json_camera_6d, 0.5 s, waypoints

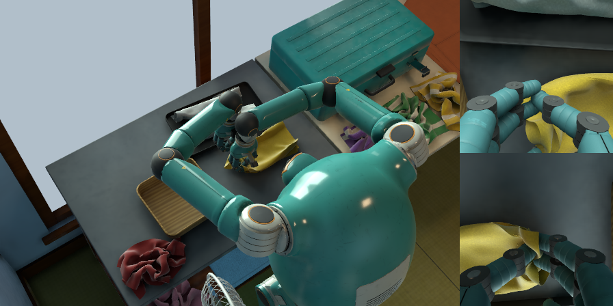R 40 40 1868, -4 53 85, -89 37 -27, 0, tips 0 -9 146, 12 3 147, -12 4 147. L -11 -26 1908, -5 53 84, 87 -39 30, 0, tips 0 3 145, 12 -3 147, -12 -2 146. Base. Camera 2466, 2 -52 -85
{"right": {"position": [0.040, 0.040, 1.868], "rotation": [0.456, 0.764, -0.456, -0.889, 0.367, -0.274], "gripper": 0.000, "thumb": [0.000, -0.009, 0.146], "index": [0.012, 0.003, 0.147], "middle": [-0.012, 0.004, 0.147]}, "left": {"position": [-0.011, -0.026, 1.908], "rotation": [-0.486, -0.753, 0.444, 0.872, -0.387, 0.299], "gripper": 0.000, "thumb": [0.000, 0.003, 0.145], "index": [0.012, -0.003, 0.147], "middle": [-0.012, -0.002, 0.146]}, "base": [0.000, 0.000, 0.000]}

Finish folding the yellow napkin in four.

{"right": {"position": [0.044, 0.034, 1.861], "rotation": [0.456, 0.763, -0.458, -0.889, 0.368, -0.272], "gripper": 0.000, "thumb": [0.000, 0.018, 0.130], "index": [0.012, -0.017, 0.135], "middle": [-0.012, -0.017, 0.135]}, "left": {"position": [-0.007, -0.032, 1.902], "rotation": [-0.486, -0.751, 0.446, 0.872, -0.386, 0.300], "gripper": 0.000, "thumb": [0.000, 0.004, 0.144], "index": [0.012, -0.002, 0.146], "middle": [-0.012, -0.003, 0.146]}, "base": [0.000, 0.000, 0.000]}
